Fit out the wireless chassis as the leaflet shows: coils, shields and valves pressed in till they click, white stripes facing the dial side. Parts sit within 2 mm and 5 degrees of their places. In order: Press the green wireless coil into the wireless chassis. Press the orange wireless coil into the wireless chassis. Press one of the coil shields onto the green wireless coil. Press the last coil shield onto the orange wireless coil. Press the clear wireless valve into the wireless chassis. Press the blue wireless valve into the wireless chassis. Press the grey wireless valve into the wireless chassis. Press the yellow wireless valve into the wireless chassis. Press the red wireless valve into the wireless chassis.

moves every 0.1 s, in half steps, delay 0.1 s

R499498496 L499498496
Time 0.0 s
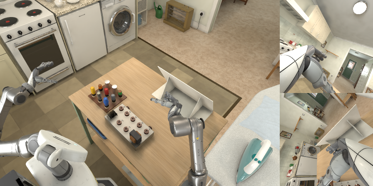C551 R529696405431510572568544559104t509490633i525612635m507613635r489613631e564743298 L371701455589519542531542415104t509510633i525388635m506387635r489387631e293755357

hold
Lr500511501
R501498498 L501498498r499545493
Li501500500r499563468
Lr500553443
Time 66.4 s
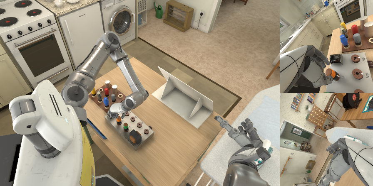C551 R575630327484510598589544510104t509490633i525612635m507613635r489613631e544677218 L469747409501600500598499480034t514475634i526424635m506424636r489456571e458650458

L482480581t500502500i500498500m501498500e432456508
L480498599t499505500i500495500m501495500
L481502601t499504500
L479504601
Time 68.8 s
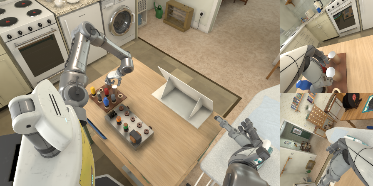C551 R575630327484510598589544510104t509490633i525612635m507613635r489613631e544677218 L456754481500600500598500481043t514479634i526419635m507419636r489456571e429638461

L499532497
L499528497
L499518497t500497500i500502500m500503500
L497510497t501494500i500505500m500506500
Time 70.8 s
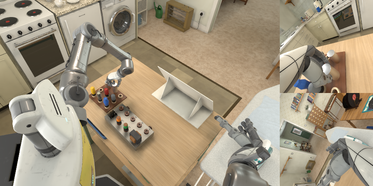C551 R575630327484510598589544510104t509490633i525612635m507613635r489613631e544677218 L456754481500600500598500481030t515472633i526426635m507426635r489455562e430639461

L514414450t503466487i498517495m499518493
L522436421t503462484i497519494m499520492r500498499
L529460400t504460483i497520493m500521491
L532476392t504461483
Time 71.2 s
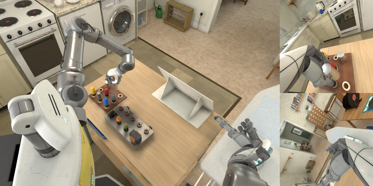C551 R575630327484510598589544510104t509490633i525612635m507613635r489613631e544677218 L460738469501600500598500481029t515471633i526426635m506426635r489453560e422631459

L532482391t503461483
L533480389t503461483e547508504
L531480388t503461483
L531480388t503461483
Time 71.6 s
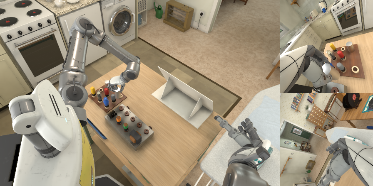C551 R575630327484510598589544510104t509490633i525612635m507613635r489613631e544677218 L466734447500600501598500481029t515471633i526426635m507426635r489453560e428632459

L531480388t503461483
L531480388t503461483
L531482388t503461483
L531482388t503461483e600520489
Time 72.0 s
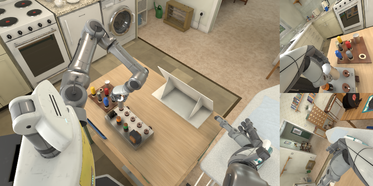C551 R575630327484510598589544510104t509490633i525612635m507613635r489613631e544677218 L473730424500600501598500481029t515471633i526426635m507426635r489453560e441635460

L532480386t503461483
L529488394t503461483i497520494
L525502405t503461483
L518518430t503461483
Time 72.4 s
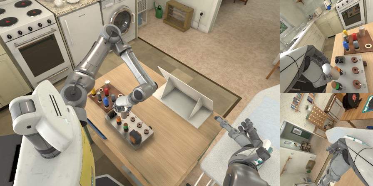C551 R575630327484510598589544510104t509490633i525612635m507613635r489613631e544677218 L479727402500600501598500481029t515471633i526426635m507426635r489453560e461640456

L508532465t503461483
L500532489t503461483
Lt503461483
Lt503461483
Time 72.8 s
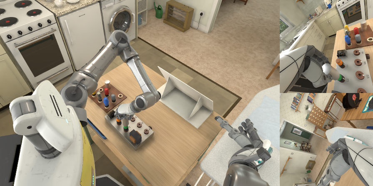C551 R575630327484510598589544510104t509490633i525612635m507613635r489613631e544677218 L481733396500600500598500481029t515471633i526426635m507426635r489453560e472646453

Lt503461483
Lt503461483
L499506497t503461483
L497518497503500499500t503461483
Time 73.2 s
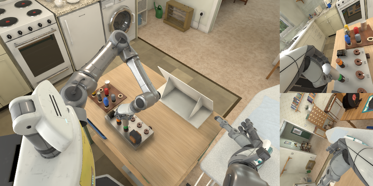C551 R575630326484510598589544510104t509490633i525612635m507613635r489613631e544677218 L481733395500600500598500481029t515471633i526426635m507426635r489453560e472646453

L496528499t503461483
L496536499t503461483
L498546499t503461483e517522493
L499552497t503461483
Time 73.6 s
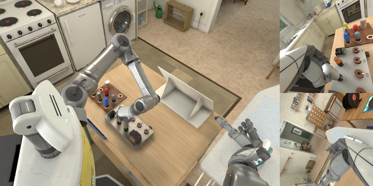C551 R575630327484510598589544510104t509490633i525612635m507613635r489613631e544677218 L481740395500600501598500481029t515471633i526426635m507426635r489453560e473650452

L498552499t503461483
L498546499t503461483
L496538499t503461483
L496528499t503461483
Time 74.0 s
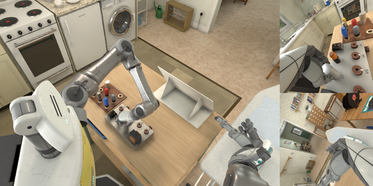C551 R575630327484510598589544510104t509490633i525612635m507613635r489613631e544677218 L481751396500600501598500481029t515471633i526426635m507426635r489453560e476656451

L498522499t503461483
L500526500t503461483
L500528500t505461483m498520492
Lt505460483
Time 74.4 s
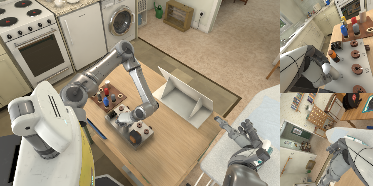C551 R575630326484510598589544510104t509490633i525612635m507613635r489613631e544677218 L481753395500600501598500481029t515472633i527427635m508426634r489453560e477658450

Lt505460483
Lt505460483m500519494
Lt505460483
L500512500t505460483
L500504500t505460483
L500498500t505460483
